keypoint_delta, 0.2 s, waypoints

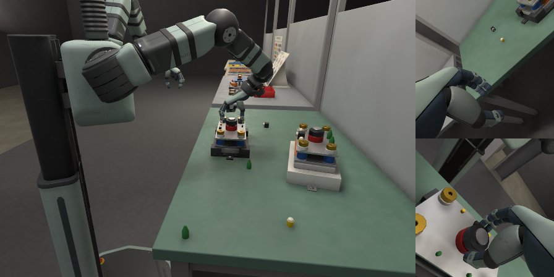R 93 294 932, -1 100 1, -98 -1 20, 47, tips 13 9 105, 20 68 105, 5 69 105, -9 34 55. L -163 232 1283, 1 100 0, -100 1 -3, 37, tips 12 -15 105, 20 -64 105, 5 -64 105, -8 -34 55. Base. Camera 1248, 0 37 93, 100 -1 0

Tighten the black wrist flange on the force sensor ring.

R500500501492501514507501482t500505500i500495500m500495500r500500500 L500500500t500500500i500500500m500500500r500500499 B500500500
